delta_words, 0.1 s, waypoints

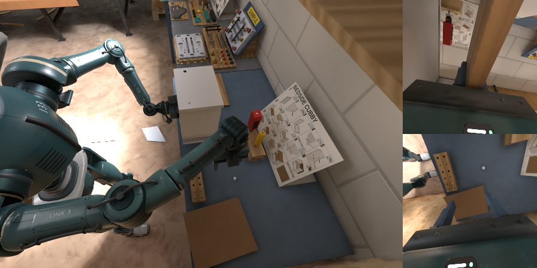R 94 617 260, 2 100 -4, 98 -1 21, 70. L -33 696 609, 99 0 16, -16 -1 99, 16. Base. Camera 1712, 1 85 53, 100 -1 0

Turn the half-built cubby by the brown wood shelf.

R left 1 up 1 near 1 tipaway 0 L right 1 up 16 near 6 tipaway 5 close 16 B499500500
